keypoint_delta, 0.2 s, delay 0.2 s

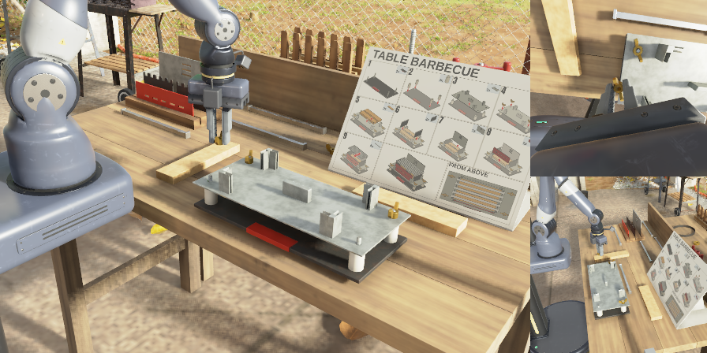R -85 448 1064, 0 100 0, 96 0 -27, 17. Base. Camera 582, 1 45 89, 100 -2 0

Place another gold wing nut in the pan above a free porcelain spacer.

R486508440516501485485501512 B500500500
